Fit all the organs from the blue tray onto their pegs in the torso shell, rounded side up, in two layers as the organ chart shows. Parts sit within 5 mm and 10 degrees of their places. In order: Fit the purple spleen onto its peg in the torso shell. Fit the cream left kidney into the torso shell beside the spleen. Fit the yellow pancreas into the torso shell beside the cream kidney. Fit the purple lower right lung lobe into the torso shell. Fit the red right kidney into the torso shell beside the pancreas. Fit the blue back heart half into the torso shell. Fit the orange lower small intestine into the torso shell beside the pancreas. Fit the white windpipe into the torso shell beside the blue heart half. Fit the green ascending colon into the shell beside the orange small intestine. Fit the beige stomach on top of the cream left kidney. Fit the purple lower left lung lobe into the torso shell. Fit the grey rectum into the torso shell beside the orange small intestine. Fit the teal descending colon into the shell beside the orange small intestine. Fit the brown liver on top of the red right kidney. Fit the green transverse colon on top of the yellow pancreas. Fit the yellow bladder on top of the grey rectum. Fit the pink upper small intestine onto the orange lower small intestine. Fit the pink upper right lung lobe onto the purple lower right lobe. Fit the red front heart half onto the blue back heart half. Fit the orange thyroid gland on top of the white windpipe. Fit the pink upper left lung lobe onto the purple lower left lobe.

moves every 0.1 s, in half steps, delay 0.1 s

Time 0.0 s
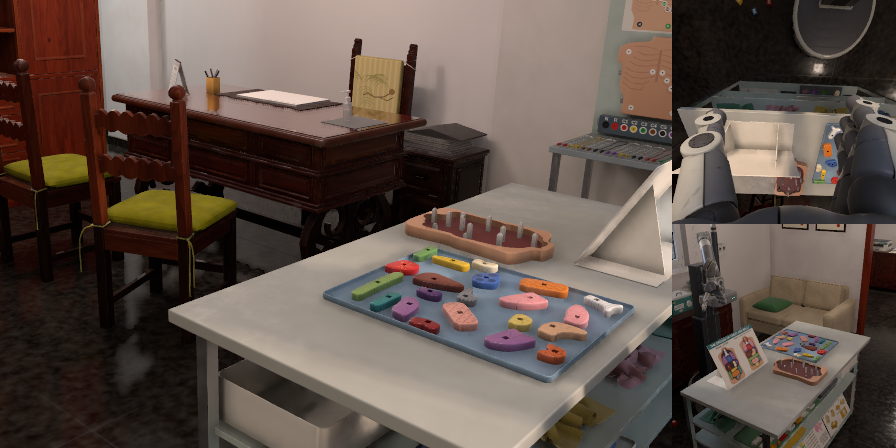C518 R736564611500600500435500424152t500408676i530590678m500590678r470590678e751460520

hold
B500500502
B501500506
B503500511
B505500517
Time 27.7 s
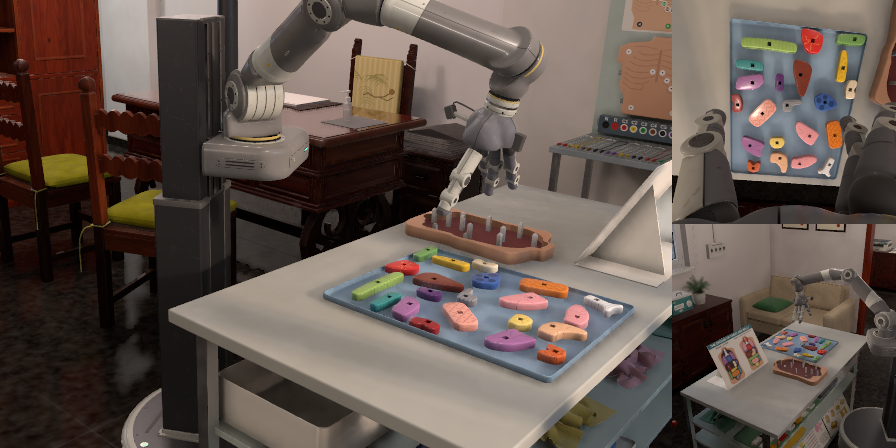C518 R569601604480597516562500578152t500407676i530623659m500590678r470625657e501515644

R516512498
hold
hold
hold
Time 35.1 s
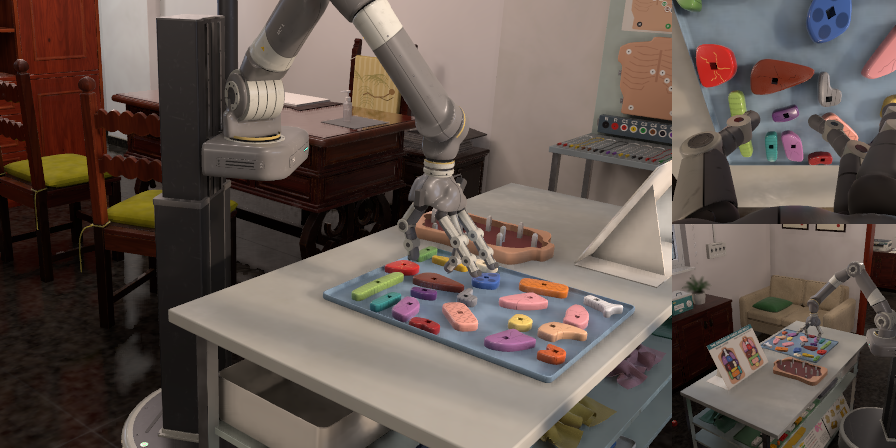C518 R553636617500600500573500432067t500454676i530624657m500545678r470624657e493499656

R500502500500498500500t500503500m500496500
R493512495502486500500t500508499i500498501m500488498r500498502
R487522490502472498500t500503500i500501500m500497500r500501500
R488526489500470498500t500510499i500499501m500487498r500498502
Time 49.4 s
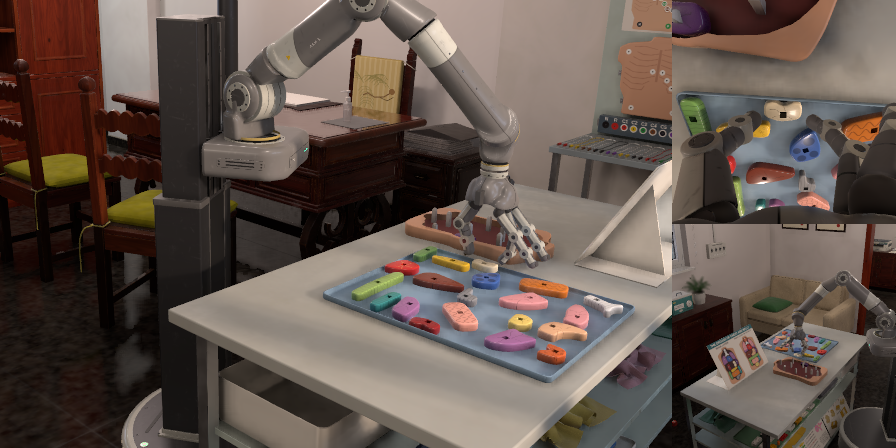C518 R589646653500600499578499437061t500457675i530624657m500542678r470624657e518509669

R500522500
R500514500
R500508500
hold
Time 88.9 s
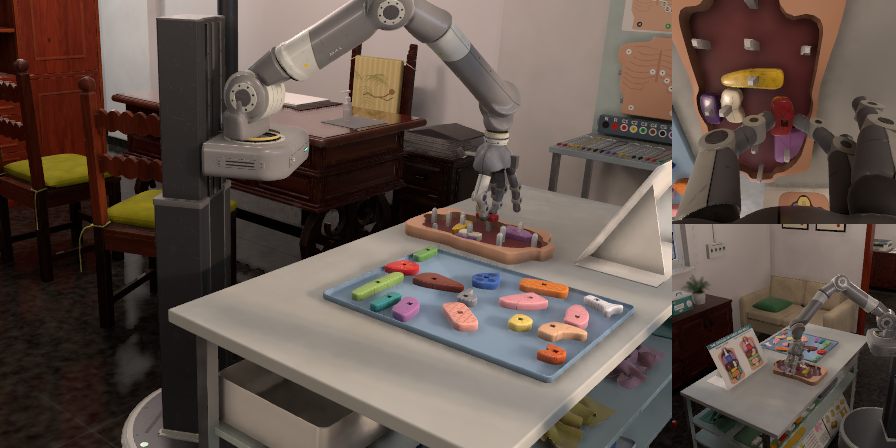C518 R603641717500600499565501576023t500476676i530597676m500522677r470595676e529513685

R500524500
R500524500
R500522500
R500516500
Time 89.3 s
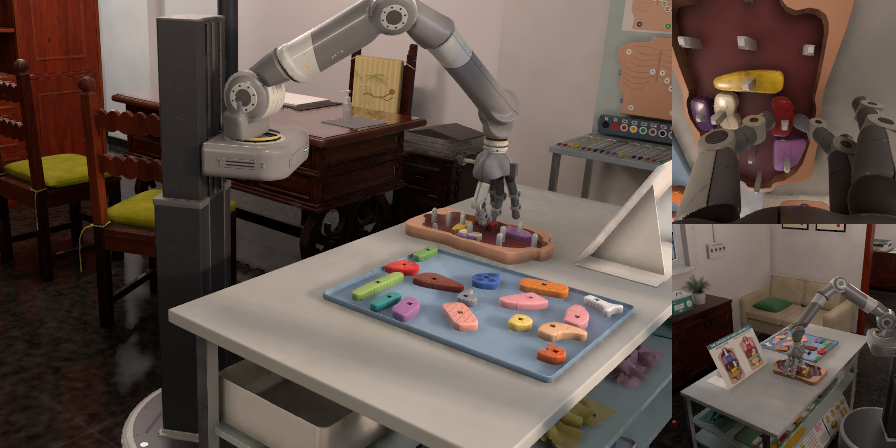C518 R603646717500600499564501576023t500476676i530597676m500522677r470595676e531516686

R500510500
hold
hold
hold
R500502498t500507498m500490497
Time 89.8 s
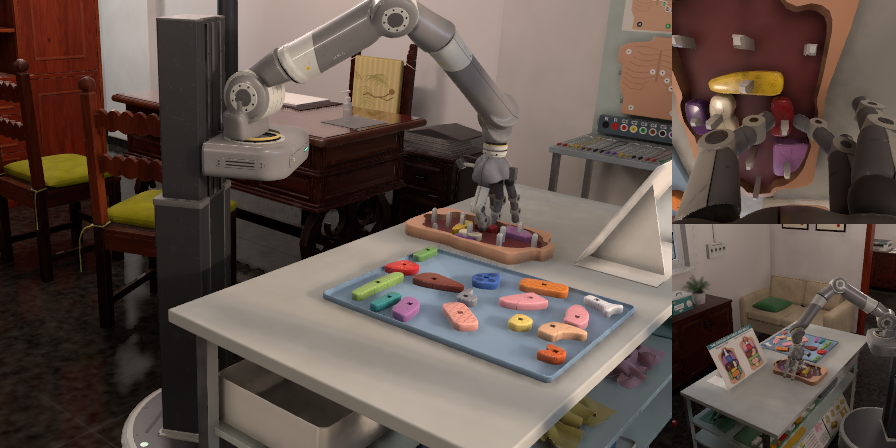C518 R603648717500600499565501576023t500476676i530597676m500522677r470595676e532517686

Rt500500501m500499500
R500500500t500498500m500501500
R500496500t500497500m500502500
R500486500m500502499
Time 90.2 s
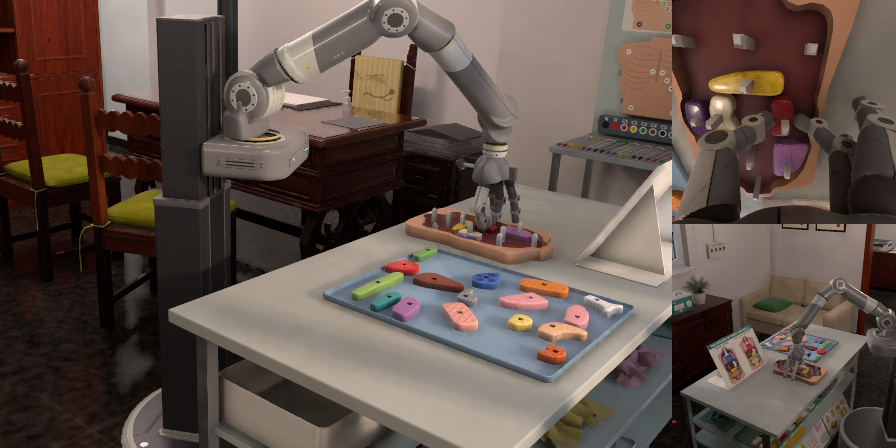C518 R603648717500600499565500576027t500474676i530597676m500524678r470595676e532517686

R500470500
R497450494500502500500t500499500i500506497m500502500r500507497
R494438483500508500500t500499500i500516491r500516491
R488448441500522500500i500520487r500517490
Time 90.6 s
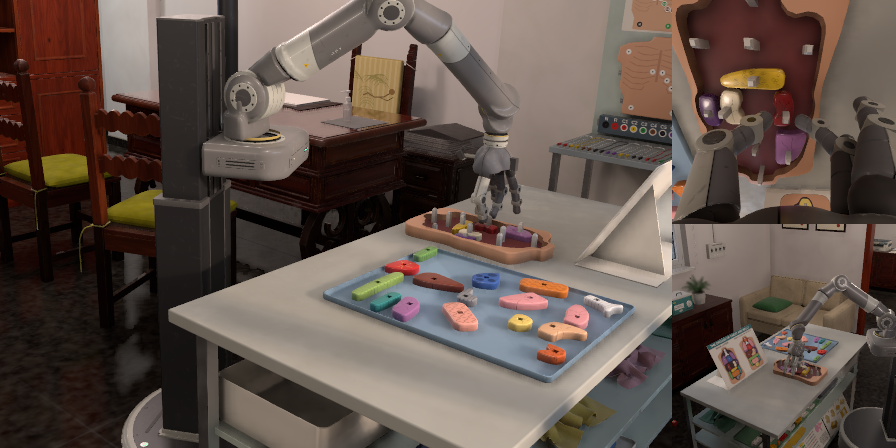C518 R602640716500600499566500576030t500472676i530601674m500526677r470599675e529514685

R480470400500536502500t500499500i500517488m500501501r500516490e462474457
R475490376500544502500r500513491e463482448
R475498374500546500500i500507494r500511492
R473498376500546500500i500504496r500507494
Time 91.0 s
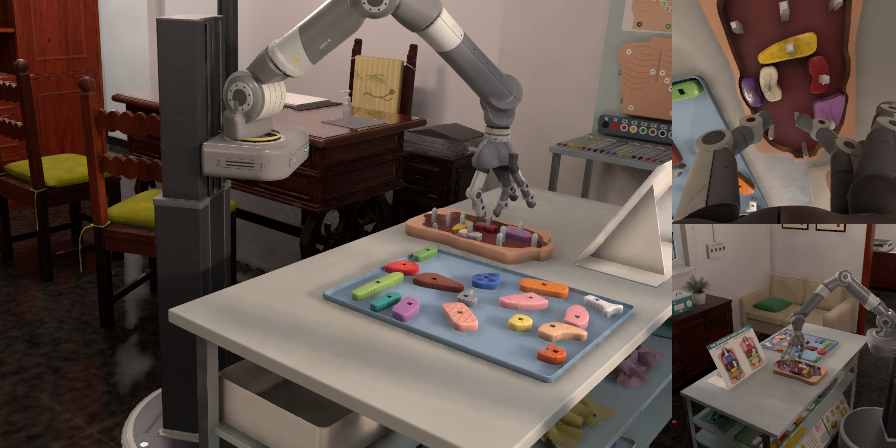C518 R598634694500600499584500555032t500471676i530621661m500527678r470619662e521507678

R474500378500546500500i500503497r500504496
R475500374500546500500i500505496r500502498
R475500374500546502500i500503497
R475506376500546500500i500503497
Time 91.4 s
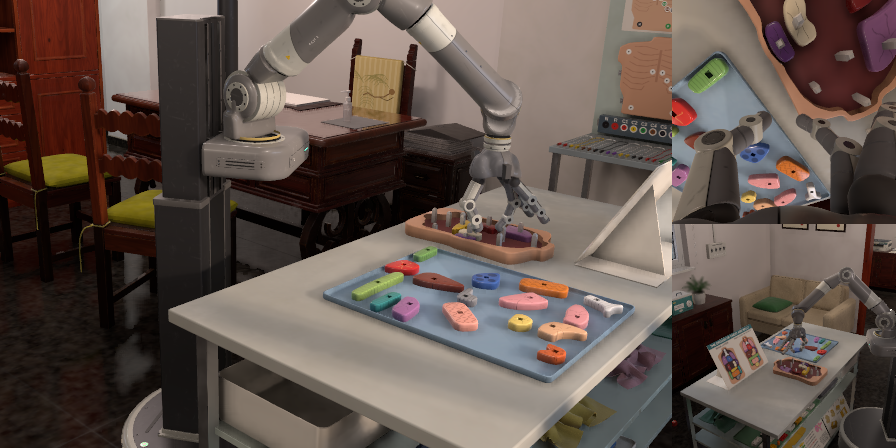C518 R593634667500600500598500522033t500471676i530623659m500527678r470624657e514505669

R474514380500544500500e482514456
R477520388500542500500e488520455
R478524398500538500500e493522463
R483524422498528500500e496520472
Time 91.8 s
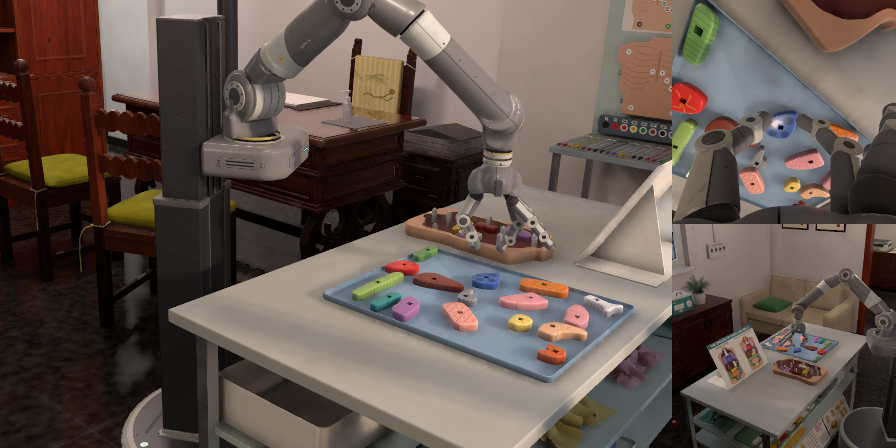C518 R587637641500600500599500489033t500471676i530624657m500527678r470625657e511508660

R489516447498520500500
R494508473
R499502492
hold
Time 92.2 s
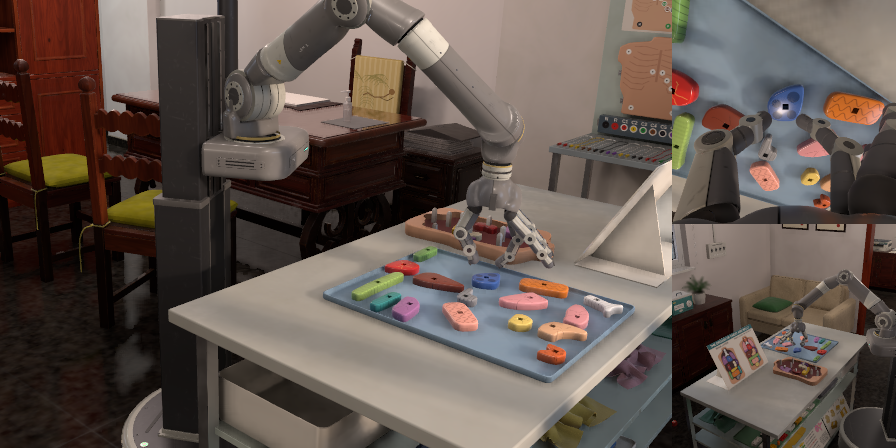C518 R585640631500600500597500476033t500471676i530624657m500527678r470625657e510512655

hold
hold
R500510502500502500500t500496500m500503500
R502520502t500488500m500512500
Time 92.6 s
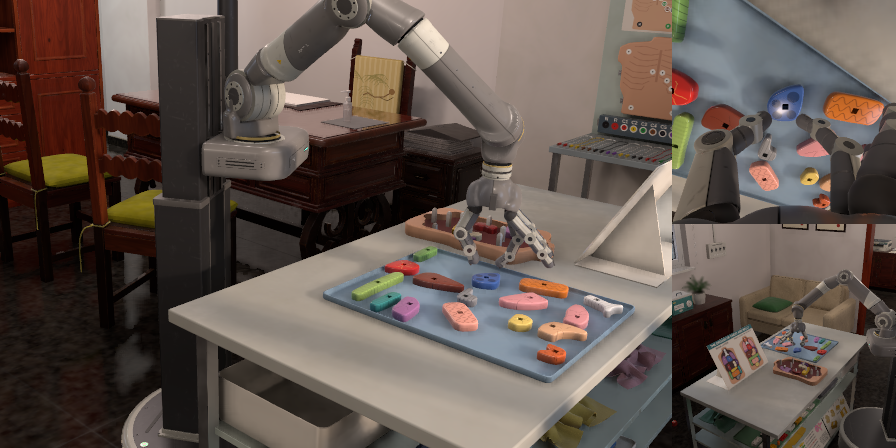C518 R585641631500600500597500477033t500471676i530624657m500527678r470625657e510512655

R502524502t500485500m500515500
R502524502
R502526502500500498500
R500526500
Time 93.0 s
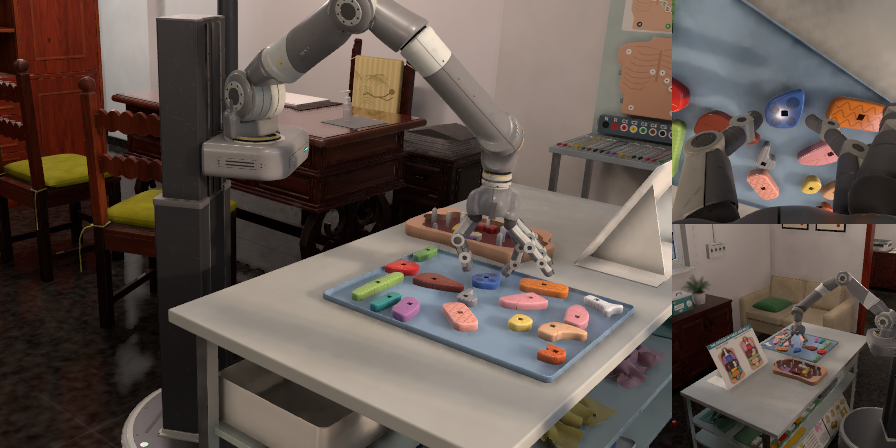C518 R586646632500600500597500476060t500457676i530624657m500541678r470625657e512514654

R500522500
R500516500
R500508500m500501500
hold
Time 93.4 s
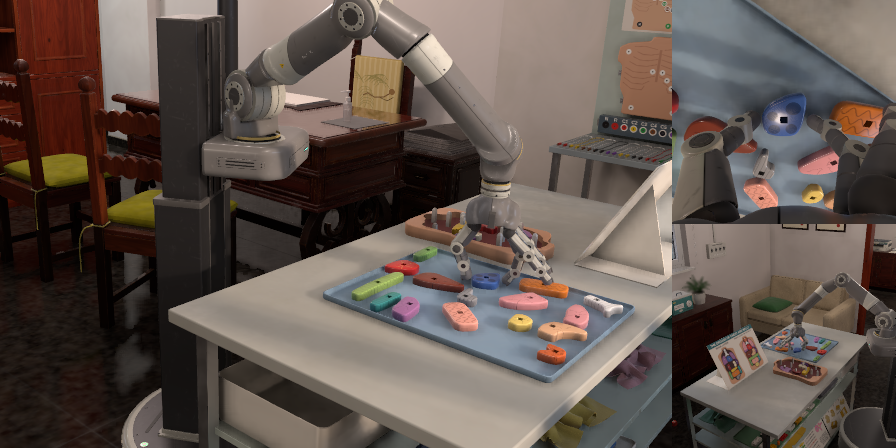C518 R586650632500600500597500476063t500456676i530624657m500542678r470625657e514517654

hold
R500500500t500505500m500495500
R500502500
Rt500505500m500495500
R500500500t500499500m500494500
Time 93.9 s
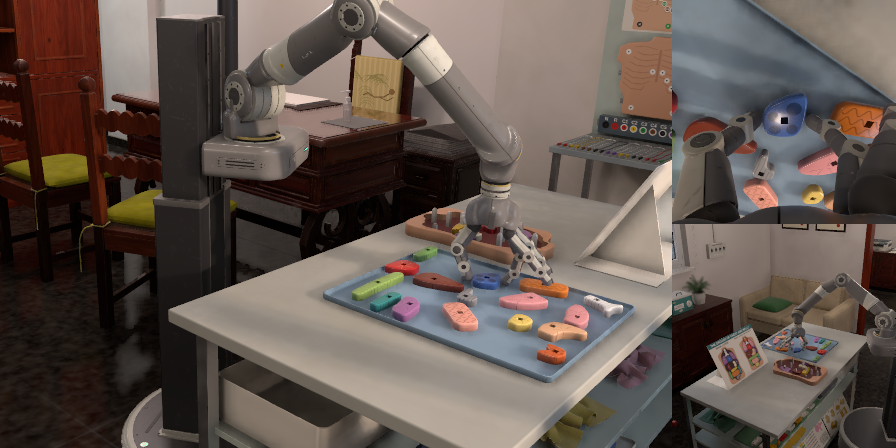C518 R586650631500600500597500476060t500457676i530624657m500541678r470625657e514517653

Rt500504499i500499501m500495499r500499501
Rt500509498i500494505m500487497r500494505
R500498500t500515497i500493506m500480495r500493506
R500492500t500515497i500492506m500480495r500492506
R500484502t500516496i500492506m500479494r500492506
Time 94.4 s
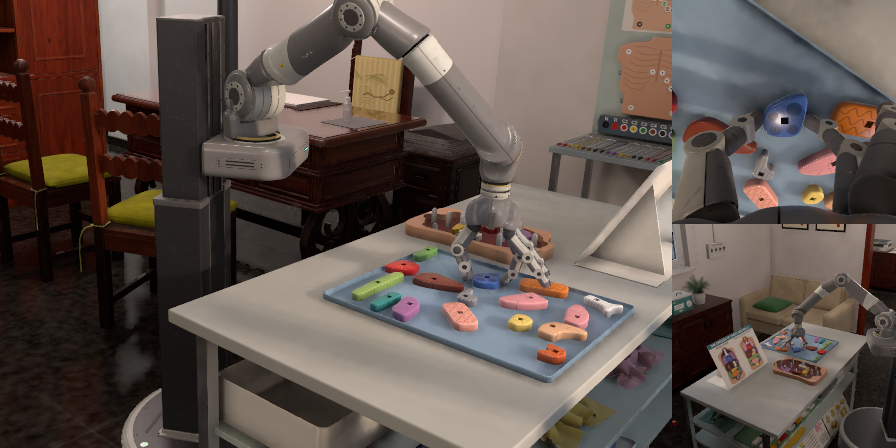C518 R586650631500600500597500476054t500460676i530619662m500537678r470619662e514517653

R501474504500496500500i500492506m500478494r500492506
R504456514500484500500t500515497i500492505r500492505
R510442529500466500500i500492505r500492505
R520444556500436500500i500492505r500492505
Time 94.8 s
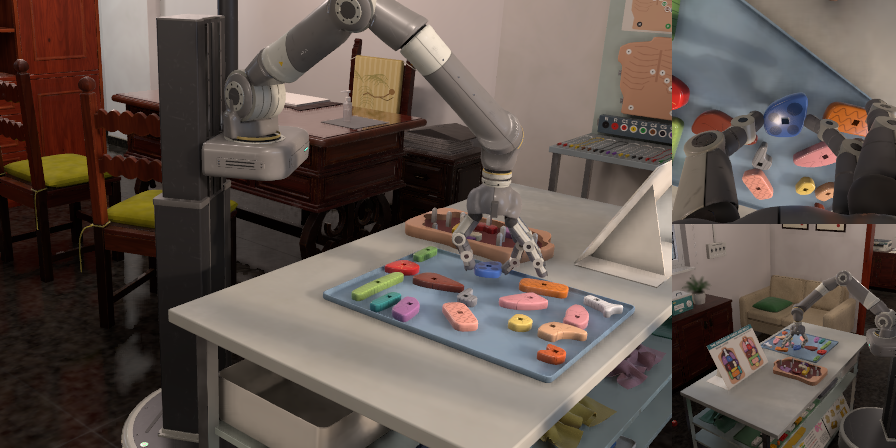C518 R587643634501600500599499485053t500461676i530609669m500537678r470609669e512514655

R529456579500410502500i500492505r500492505
R532474587500398502500i500492504r500492504
R532490589500396500500
R532498589500396500500i500496502r500495502e517514504
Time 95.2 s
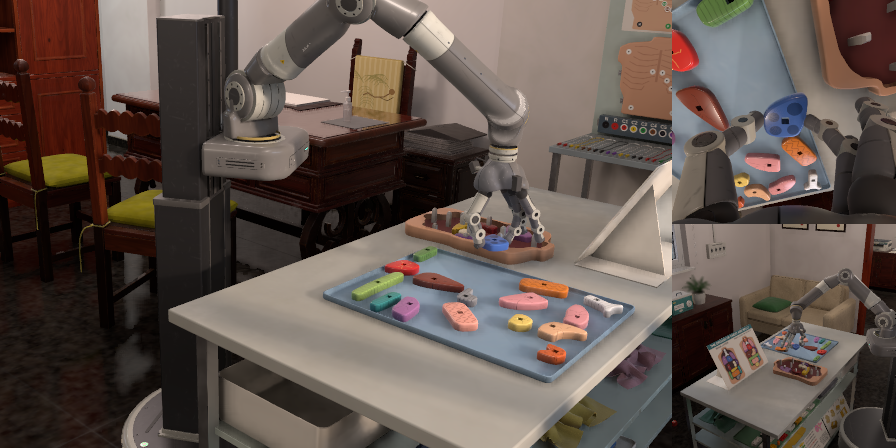C518 R593635650500600500586500551053t500461676i530599674m500537678r470599674e511509659

R532500589500396500500i500496502r500496502
R534500586500398500500
R532500589500398500500
R532502589500398500500
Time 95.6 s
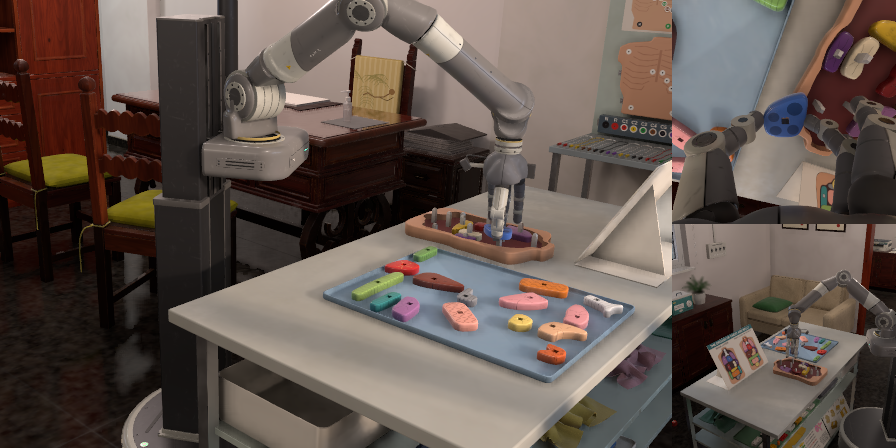C518 R600635670500600500524500597053t500461676i530595676m500537678r470595676e516513660

R532504587500400500500
R531504583502404500500
R526504575502412500500e530528512
R520504558500432498500e523522509
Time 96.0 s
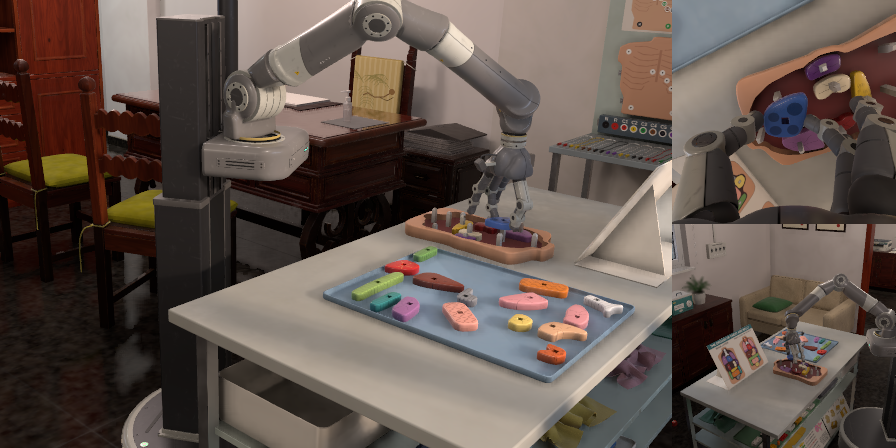C518 R606636689499600501450499587053t500461676i530594677m500537678r470594676e523518664

R515502538500454498500
R507500519500476500500
R501500506
hold
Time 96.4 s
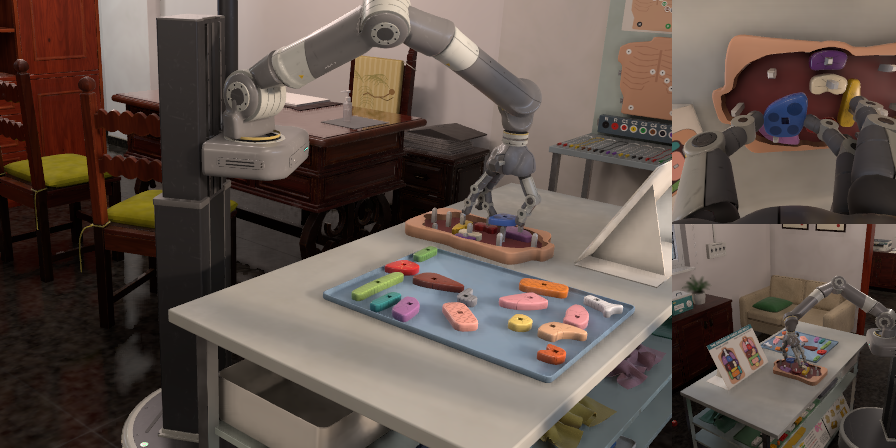C518 R609636696499600500427500568053t500461676i530594677m500537678r470594676e527521666

hold
hold
Ri500508496r500508496
Ri500509496r500509496
Ri500509495r500509496
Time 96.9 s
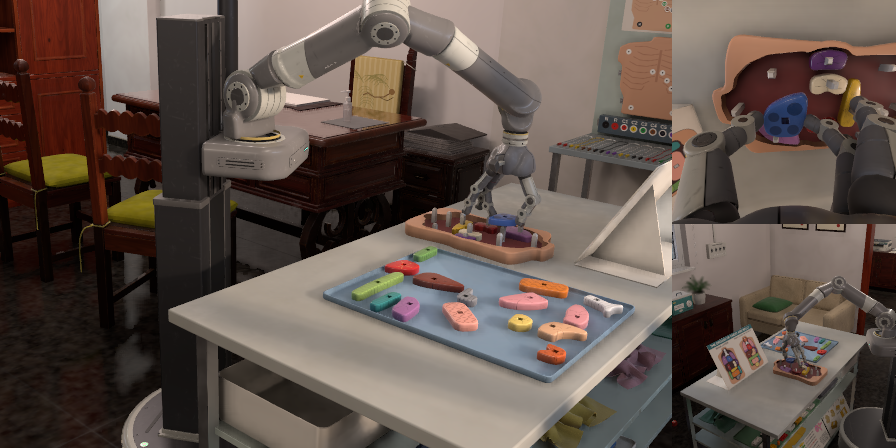C518 R609636696500600500427500568053t500461676i530596676m500537678r470596676e527521666

Ri500508495r500508495
Ri500508495r500508495
Ri500508495r500508495
Ri500508495r500508495
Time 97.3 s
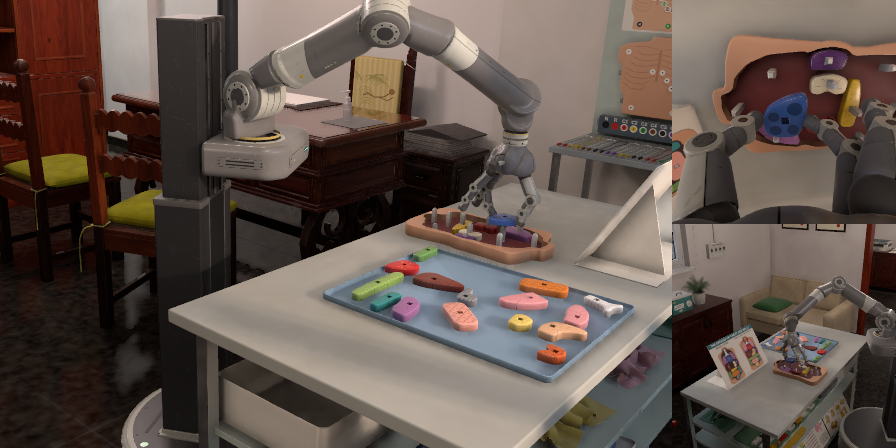C518 R609636696500600500427500569053t500461676i530607670m500537678r470608670e527521666

R500500500500498500500i500508494r500508494
hold
hold
R500502500500504500500
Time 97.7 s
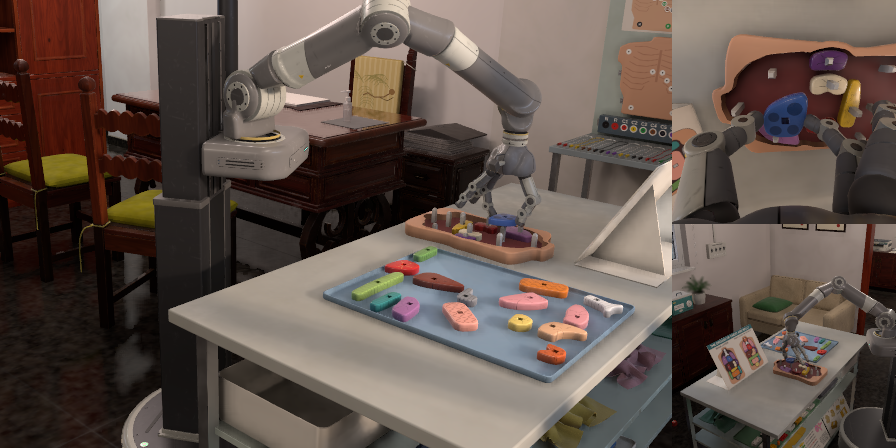C518 R609636696500600500427500568053t500461676i530617663m500537678r470617663e527521666

R498506500500508500500
R498510500
R498512500
R500512500
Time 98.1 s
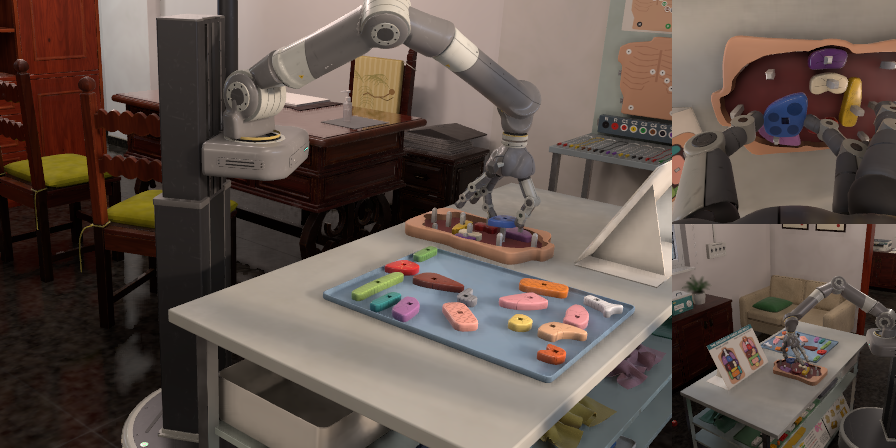C518 R609638696500600500429500570053t500461676i530618662m500537678r470618662e527522666

R500512500
R500512500
R500514500
R500520500
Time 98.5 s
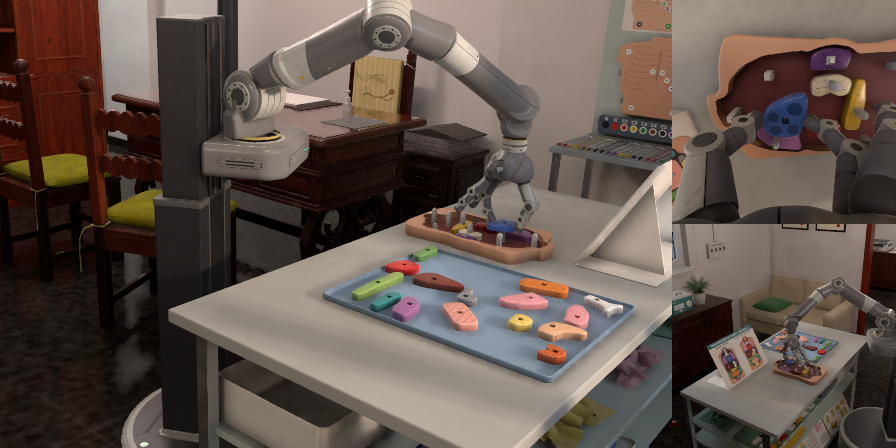C518 R609640696500600500429500570053t500461676i530618662m500537678r470618662e528523666

R500524500
R500524500
R500522500
R500516500
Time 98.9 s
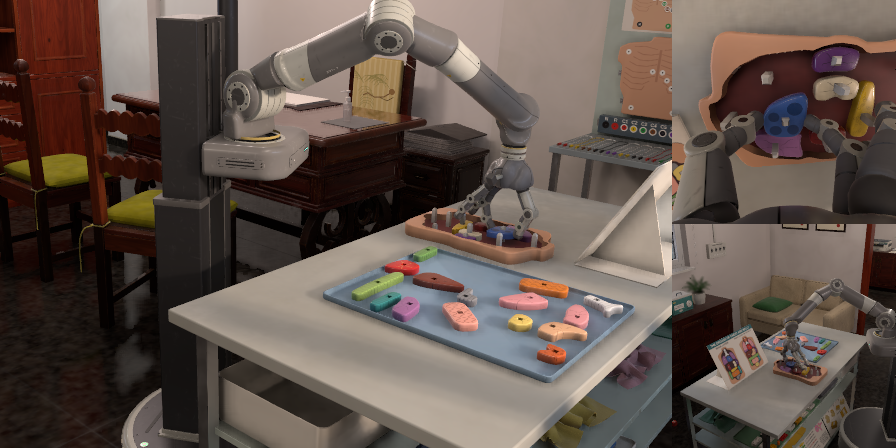C518 R609645696500600500429499570053t500461676i530618662m500537678r470618662e529526666

R500510500
hold
hold
hold
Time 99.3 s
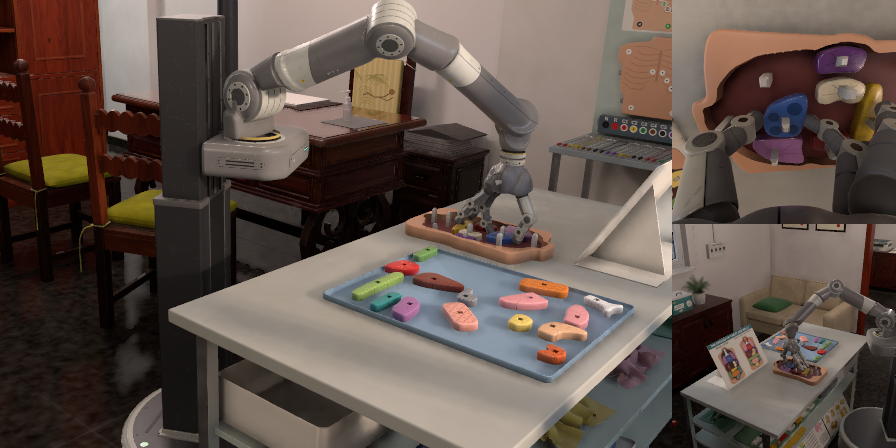C518 R609648696500600500429499570053t500461676i530618662m500537678r470618662e530527666

R500500500t500507499i500503498m500489498r500504497
Rt500501500i500500499m500499500r500500499
Rt500499500i500499501m500501500r500499501
R500498500t500497500m500502500
R500486500t500496500m500503500
R500470498
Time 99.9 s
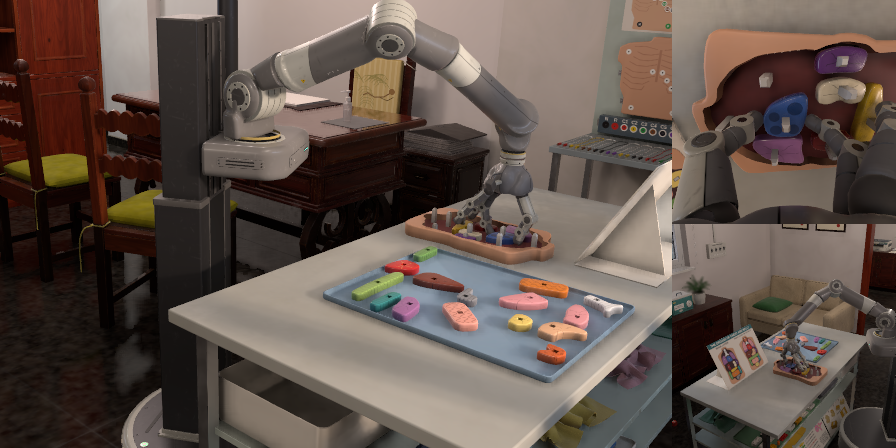C518 R609648696500600500429500570057t500459676i530618662m500540678r470619661e530527666

R499452494500504500500i500501499r500500499
R500440484500516500500i500504497r500503497
R504450451500548500500i500505496r500505496
R505470417500582500500i500504496r500505496e479488479
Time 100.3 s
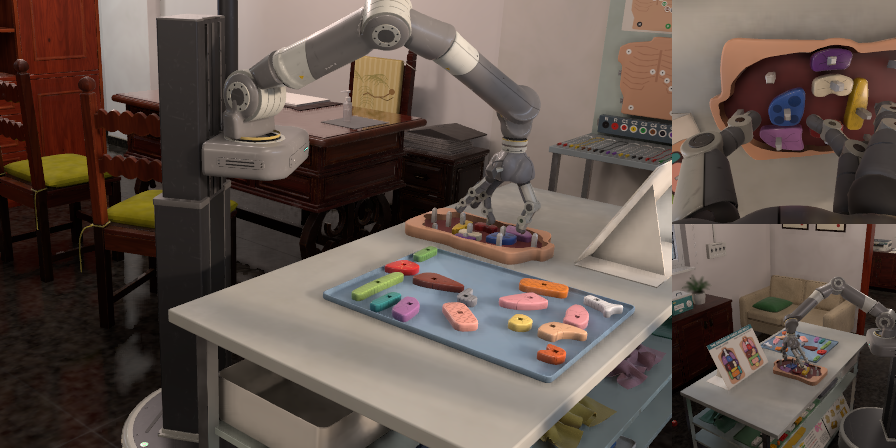C518 R609638694500600500433500574062t500456676i530620661m500542678r470619661e527521666

R509488398502598500500i500502498
R508496394502600500500i500502498r500501499
R509500398500600500500
R509500398500602500500
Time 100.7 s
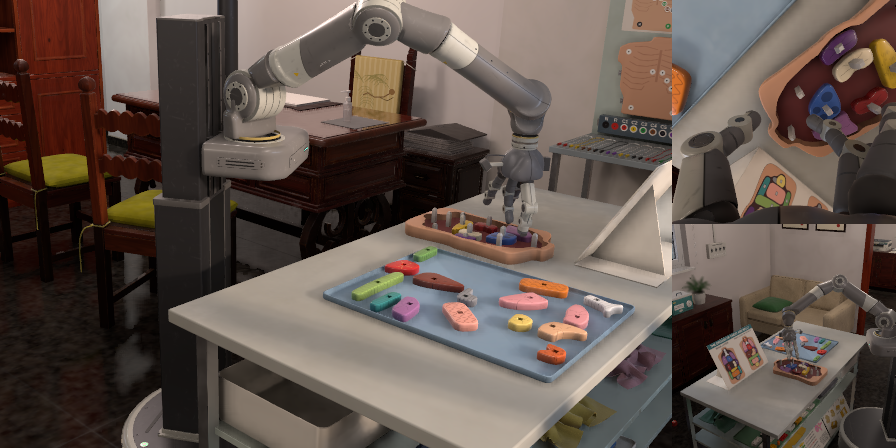C518 R611634674501600501496499600062t500456676i530624658m500542678r470624658e523520662

R508500396500602500500
R508502394500600500500
R509510398500600500500e508532481
R509518400500598500500
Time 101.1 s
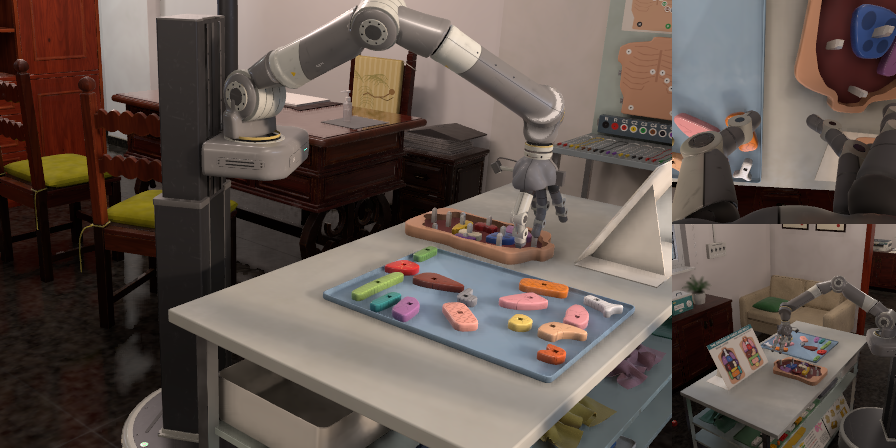C518 R613634651501600500568499574062t500456676i530624657m500542678r470624657e523523659

R507524402500594500500
R506524412500584500500
R507520432500566500500
R506514455500546500500
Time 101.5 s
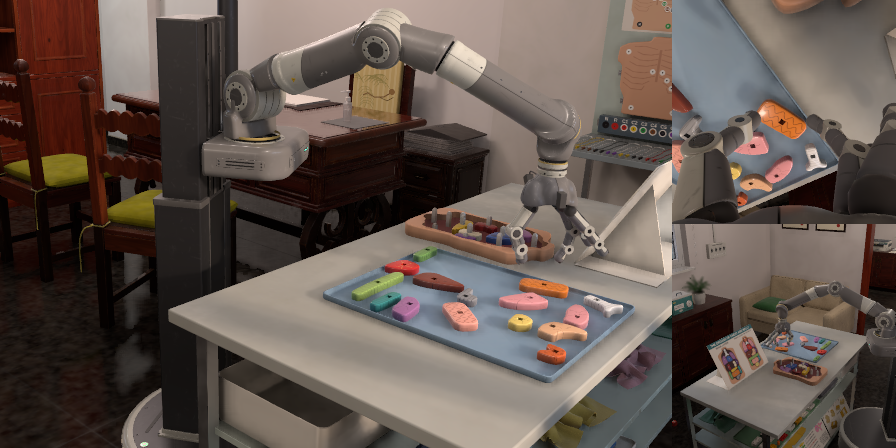C518 R614639630500600501599500511062t500456676i530624657m500542678r470624657e526533656

R501506478498522498500
R499502494498506498500
hold
hold
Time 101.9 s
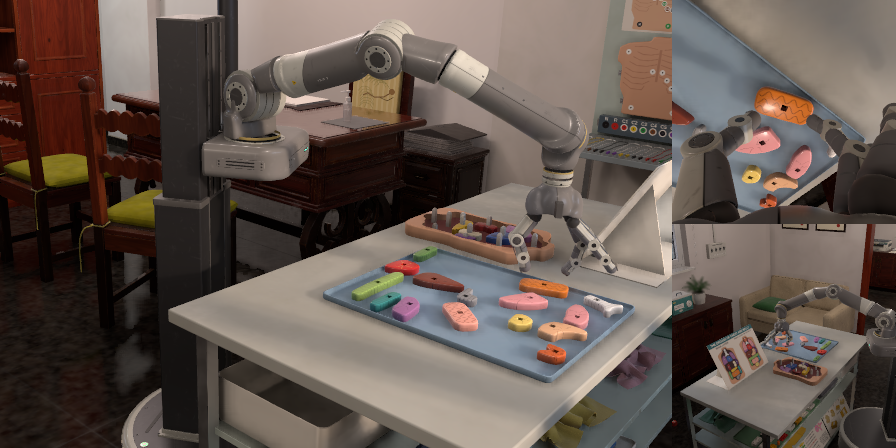C518 R615641624501600500599499489062t500456676i530624657m500542678r470624657e528536655

R500510500500498500500t500496500m500504500
R498518500500496502500t500488500m500512500
R498524500498496502500t500480500m500520500
R498522500t500482500m500518500
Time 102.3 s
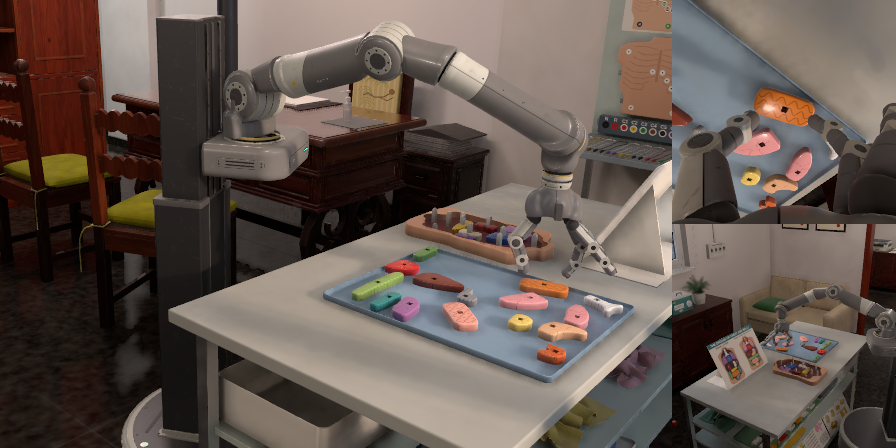C518 R615643624500600500600500490071t500452676i530624657m500546679r470624657e528538655

R496522501
R496522501m500504499
R492514501
R488504502
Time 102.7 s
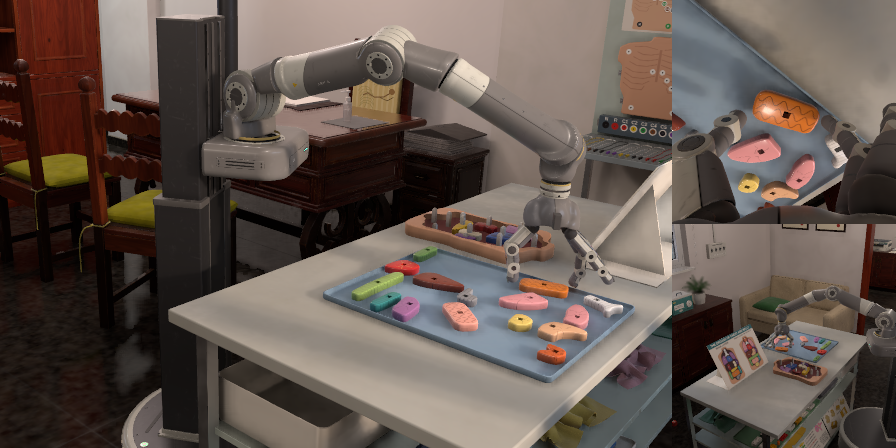C518 R614647624500600500600500491104t500436676i530624657m500563679r470624657e529540654

R484498502
R482500502
R484500502
R486500502
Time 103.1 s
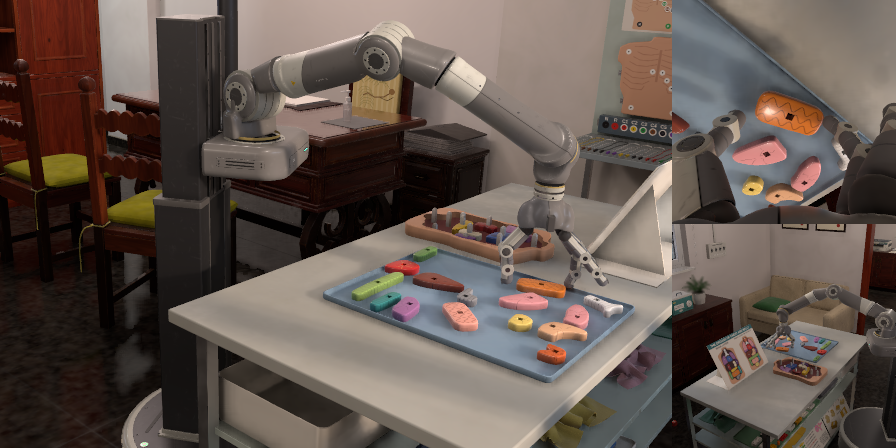C518 R611648624500600499600500491107t500435676i530624657m500565678r470624657e527537654

R496504501m500498501
R506506499
R508510499t500499500m500498501
R506512499
